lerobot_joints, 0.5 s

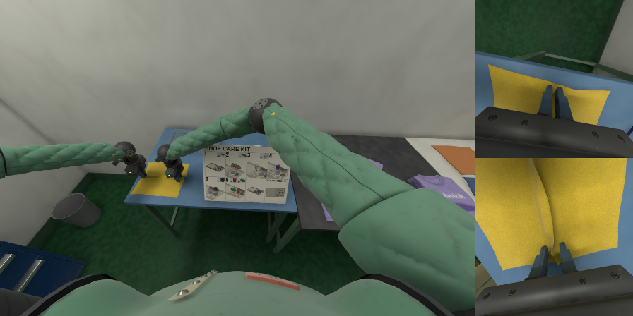R joints 82 -12 -120 72 -90 60 1, 658 339 13, 0 0 -100, 100 -9 0, 23. L joints 82 68 -118 97 -99 55 118, 676 548 14, 0 0 -100, 100 -8 0, 8. Torso joints 816. Base. Head 0 48. Camera 142 8 773, 66 -1 -75, 0 -100 1
{"right_j1.pos": 81.8, "right_j2.pos": -12.0, "right_j3.pos": -120.0, "right_j4.pos": 72.3, "right_j5.pos": -89.7, "right_j6.pos": 60.4, "right_j7.pos": 1.4, "right_grip.pos": 20, "left_j1.pos": 82.5, "left_j2.pos": 67.5, "left_j3.pos": -118.3, "left_j4.pos": 96.6, "left_j5.pos": -98.7, "left_j6.pos": 55.2, "left_j7.pos": 117.8, "left_grip.pos": 7, "t1.pos": 816.5, "forward.pos": 0.0, "left.pos": 0.0, "turn_left.pos": 0.0, "pan.pos": -0.1, "tilt.pos": 48.1}

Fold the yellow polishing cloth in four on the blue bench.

{"right_j1.pos": 81.7, "right_j2.pos": -11.8, "right_j3.pos": -120.2, "right_j4.pos": 72.5, "right_j5.pos": -89.9, "right_j6.pos": 60.3, "right_j7.pos": 2.0, "right_grip.pos": 7, "left_j1.pos": 82.3, "left_j2.pos": 67.6, "left_j3.pos": -118.2, "left_j4.pos": 96.2, "left_j5.pos": -98.5, "left_j6.pos": 55.0, "left_j7.pos": 117.3, "left_grip.pos": 2, "t1.pos": 816.0, "forward.pos": 0.0, "left.pos": 0.0, "turn_left.pos": 0.0, "pan.pos": -0.1, "tilt.pos": 48.0}
